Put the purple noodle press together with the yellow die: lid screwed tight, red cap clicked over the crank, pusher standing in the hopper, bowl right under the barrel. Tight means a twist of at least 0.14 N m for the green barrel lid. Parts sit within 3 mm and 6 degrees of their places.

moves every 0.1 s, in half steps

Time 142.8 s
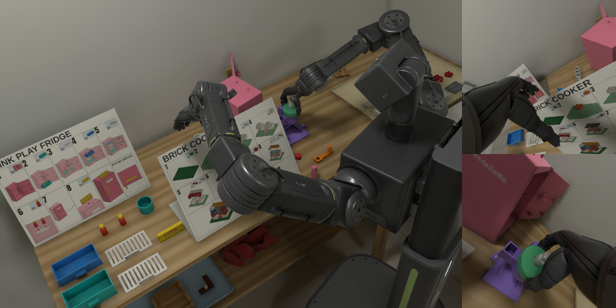C545 R526759568500600500447500585060t511504604i520576605m505576605r492533551l482533546e607692575 L454706488500600500574500433081t513510603i518411604m503410605r489410602l476412586e491664399

R502498501500454500500t500499500i500502500m500502500e533506503
R502498501500410500500t501499500i500503500m500503500
R504498499500388500500t500498500i500504500m500504500
R504498499500380500500t500492500i500506500m500506500r500500501l500500501e564518503
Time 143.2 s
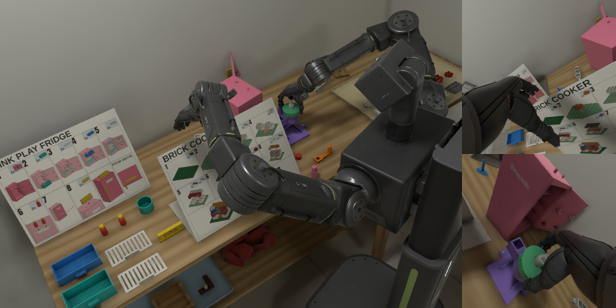C545 R526759568502600500414502551066t512501604i520580605m505580605r492533552l482533547e615694576 L454706488500600500574500433081t513510603i518411604m503410605r489410602l476412586e491664399

R502498501499376502500i500504500m500504500r500500502
R499496502499376504500t501496500m500502500r500500503l501499502
R499496504499378504500t501500500r500500502
R499496502498378506500i500499500
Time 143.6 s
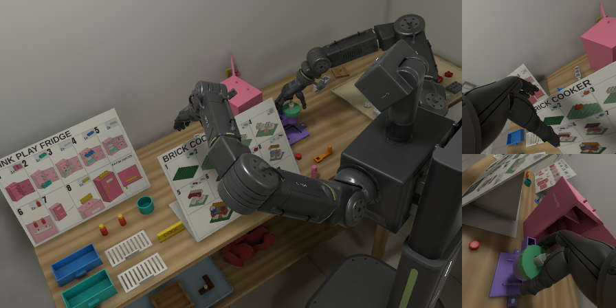C545 R526759568503600501401503484075t512496604i520583605m505583605r492533554l483532549e620698576 L454706488500600500574500433081t513510603i518411604m503410605r489410602l476412586e491664399

R500496500498376506500r500500501l500500501
R499496497496376505500e440544509
R499498497497376503500t500501500i500499500m500499500
R499498496497398503500t500505500i500494500m500495500
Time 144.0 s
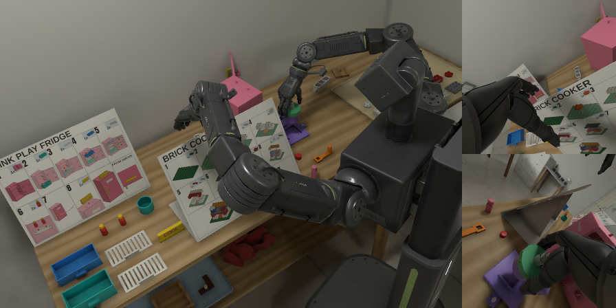C545 R526759569501600501435501424073t513497604i520581605m505582605r492533555l482532550e613706578 L454706488500600500574500433081t513510603i518411604m503410605r489410602l476412586e491664399

R499498496497430501500t500505500
Rt500505500i500494500m500495500
R501498496500494500500t500505500i500494500m500495500
R503498499500534500500t500505500i500499500m500495500e521488501
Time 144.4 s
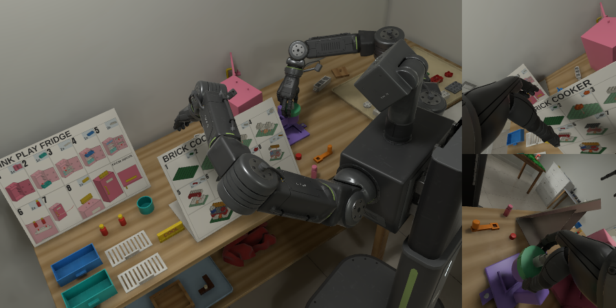C545 R525759568500600500452500412060t512502604i520575605m505576605r492533555l482532550e606708578 L454706488500600500574500433081t513510603i518411604m503410605r489410602l476412586e491664399

R502498501501580498500t500501500m500495500
R504500501500616500500t501502500i500498500m500499500
R504500499502636501500t501507501i499493501m500497500r500501499l500501500e575454492
R505500498501638503500t501513500i499491500m500494499r500500498l500500498
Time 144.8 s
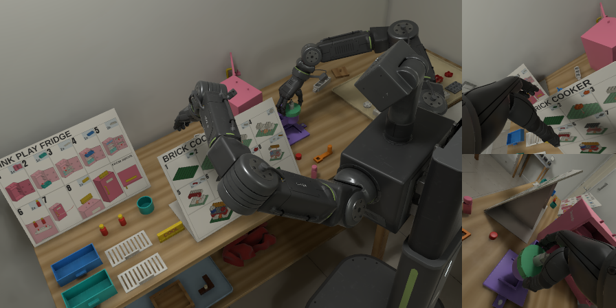C545 R526759569503600502409503458059t513504605i520576605m505576605r492534555l482533549e617703578 L454706488500600500574500433081t513510603i518411604m503410605r489410602l476412586e491664399

R503498497499632504500t501514500i499490500m500492499r500500497l501500498e532448488
R502500494499630504500i499489500l501500498e510480495
R501498496501634504500r500500498l501500498
R501498498502640505500r500500498l500500498
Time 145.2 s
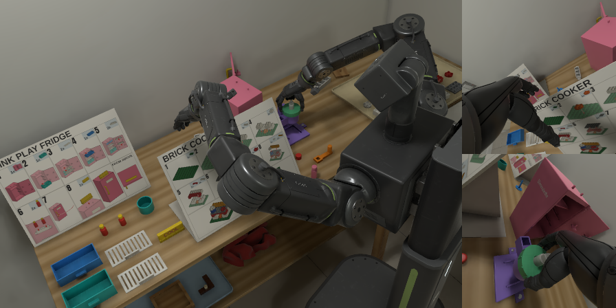C545 R526759568503600499405503532058t511505605i520576605m505575605r492533552l483533547e620698576 L454706488500600500574500433081t513510603i518411604m503410605r489410602l476412586e491664399

R501498498502644505500r500500498l500500498e421480496
R501498498503630503500t501507500i499494500m500495500r500500499l500500499e405460486
R499498497503592503500t500501500i500499500m500499500r500500501l500500501e419456482
R501496498504552501500t499499500i500501500m500501500
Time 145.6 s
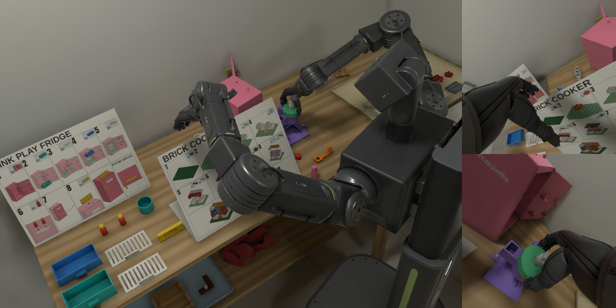C545 R526759568500600499445501584059t511504605i520576605m505576605r492533551l482533546e608693575 L454706488500600500574500433081t513510603i518411604m503410605r489410602l476412586e491664399

Rt500499500i500502500m500502500
R502498501503510499500t501499500i500503500m500502500
Rt501498500i500503500m500503500
Rt501494500i500506500m500505500r500500501l500500501
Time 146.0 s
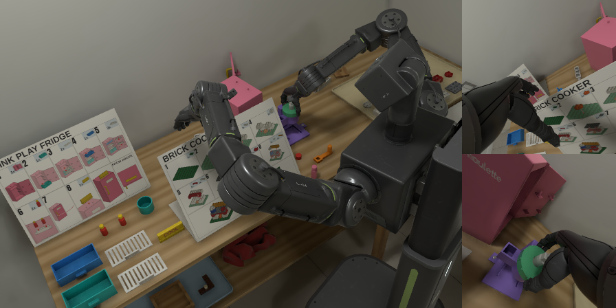C545 R526759568501600500451500587065t511502605i521579605m505579605r492533552l482533547e605691574 L454706488500600500574500433081t513510603i518411604m503410605r489410602l476412586e491664399

Rt501494500i500504500r500500502
Rt501496500m500503500l500500502
R503498499500488500500i499500500r500500502
R503498499500452500500
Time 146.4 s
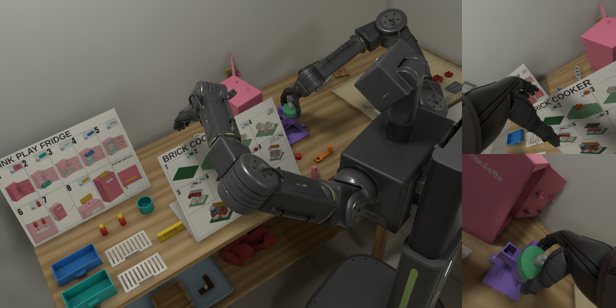C545 R526759568501600500448501585074t512496605i520583605m505582605r492533554l482533549e605691574 L454706488500600500574500433081t513510603i518411604m503410605r489410602l476412586e491664399

R503498499499414502500l500500501e569514509
R503498499499388502500r500501501l500500501
R504498499499376502500t501500500
R502498501499374502500
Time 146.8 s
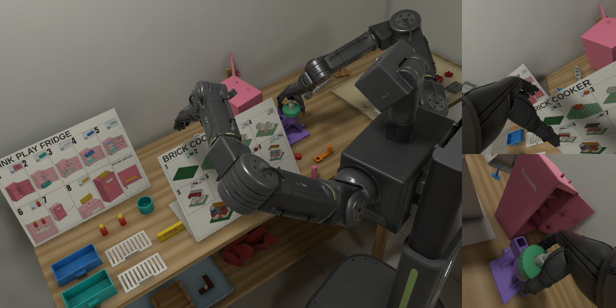C545 R526759568503600500408502540074t512496605i520583605m505583605r492534555l482533550e616693575 L454706488500600500574500433081t513510603i518411604m503410605r489410602l476412586e491664399

R499496502499374504500e533538507
R499496502499374504500
R499496502498374506500
R499496502496374505500
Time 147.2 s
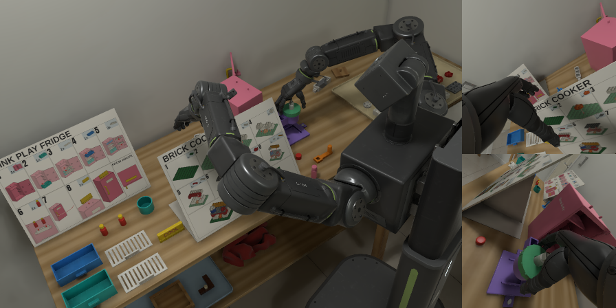C545 R526759569503600501405503470074t513496605i520583605m505583605r492534555l482533550e620700577 L454706488500600500574500433081t513510603i518411604m503410605r489410602l476412586e491664399

R498496499496372505500
R499496497497372503500e422536505
R499496496497384503500t500504500i500495500m500496500
R499496496497416501500t500505500i500494500m500495500e429510496
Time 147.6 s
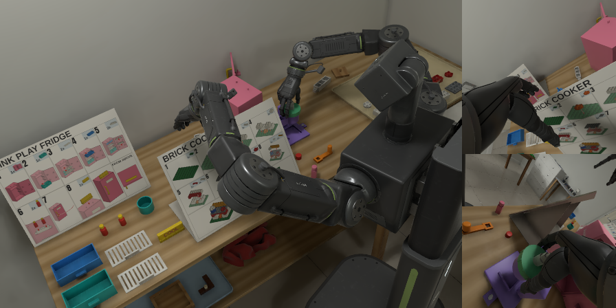C545 R526759569501600501446501416069t513499605i520580605m505580605r492534555l482533550e610707578 L454706488500600500574500433081t513510603i518411604m503410605r489410602l476412586e491664399

R501498496497452501500i500494500m500495500
R501498496498482499500t500504500i500494500m500495500
R503500497500512500500t500505500i500494500m500495500
R503500499501552498500i500499500m500495500e540486501
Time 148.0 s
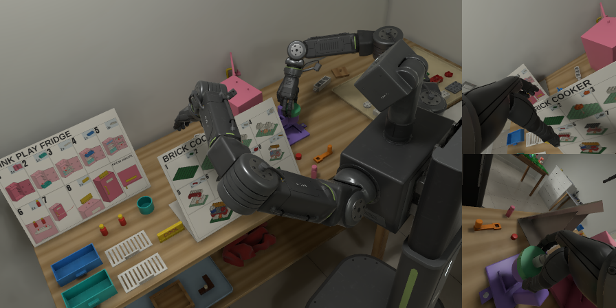C545 R526759568501600500454500411060t512502604i520575605m505575605r492534555l482533550e605707578 L454706488500600500574500433081t513510603i518411604m503410605r489410602l476412586e491664399

R502500501500588500500t500501500i500498500m500499500
R502500501500612500500t501506500i500495500m500497500
R503500499499622502500t501512500i500492500m500494499r499500497l500500498
R503498499501624503500t501516500i499490500m500492499l501500498e555448489
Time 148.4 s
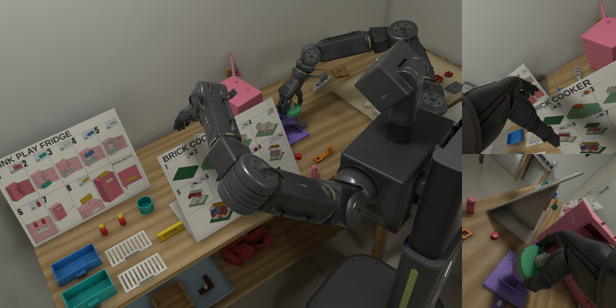C545 R526759569502600501411502454058t513504604i520575605m506575605r492534554l482533549e616704578 L454706488500600500574500433081t513510603i518411604m503410605r489410602l476412586e491664399

R503498499499624502500
R503498497499622502500r500500498l501501498e512456489
R503498497501622504500r500500498
R501498498501624503500r500500498l500500498
